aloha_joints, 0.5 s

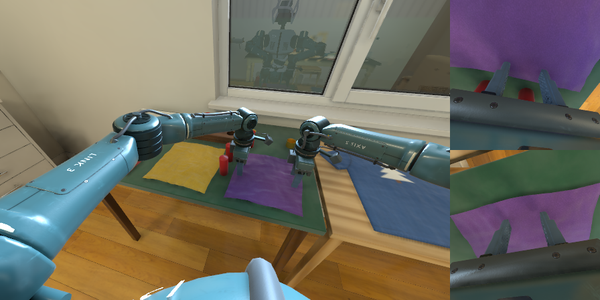R joints 86 28 -97 74 -91 80 -39, 551 -160 35, -1 1 -100, -100 9 1, 50. L joints 86 7 -99 55 92 -80 -47, 571 37 34, 0 -1 -100, -100 9 0, 50. Torso joints 314. Base. Camera 114 16 484, 77 15 -62, 19 -98 0
[1.498, 0.116, -1.725, 0.953, 1.613, -1.394, -0.826, 0.45, 1.495, 0.495, -1.694, 1.286, -1.581, 1.398, -0.683, 0.45, 0.314, 0.000, 0.000, 0.000]

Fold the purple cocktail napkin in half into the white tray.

[1.472, 0.111, -1.723, 0.932, 1.607, -1.376, -0.842, 0.45, 1.471, 0.488, -1.700, 1.260, -1.592, 1.375, -0.700, 0.45, 0.314, 0.000, 0.000, 0.000]
